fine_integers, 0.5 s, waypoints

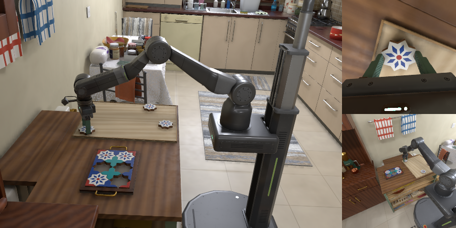R 775 42 30, 0 0 -100, 42 -91 0, 68. Base. Camera 425 1395 787, -3 -90 -44, -100 1 5
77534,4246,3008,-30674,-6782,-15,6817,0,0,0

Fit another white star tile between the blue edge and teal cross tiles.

75580,8795,5614,-30712,-6707,-48,5893,0,-2,1
